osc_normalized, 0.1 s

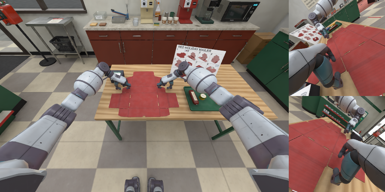R 766 -179 23, 0 9 -100, -1 100 9, 28, tips 24 24 133, 24 92 135, 8 54 93. L 758 189 23, -1 -11 -99, 0 99 -11, 29, tips 24 -24 133, 25 -92 135, 9 -55 93. Base. Head 0 52. Camera 137 0 714, 62 0 -79, 0 -100 0

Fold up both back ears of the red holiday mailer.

[0.000, 0.009, -0.032, 0.000, 0.000, 0.000, 0.52, 0.000, 0.000, 0.000, 0.000, 0.000, 0.000, 0.000, 0.000, 0.000, 0.002, 0.000, -0.029, 0.000, 0.000, 0.000, 0.52, 0.000, 0.000, 0.000, 0.000, 0.000, 0.000, 0.000, 0.000, 0.000, 0.000, 0.000, 0.000, 0.000, 0.000]
